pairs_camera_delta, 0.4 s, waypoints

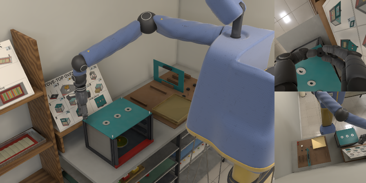R -311 140 2023, 2 84 54, -28 -51 81, 13, tips 0 -21 157, 15 15 159, -15 14 159. Base. Camera 1440, -2 -84 -54

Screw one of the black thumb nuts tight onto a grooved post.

position x=+1 y=+2 z=+1 grip=-13 thumb thumb_x=+0 thumb_y=+13 thumb_z=-6 index index_x=+0 index_y=-14 index_z=-7 middle middle_x=+0 middle_y=-11 middle_z=-6 | base forward=+0 left=+0 turn_left=+0.0
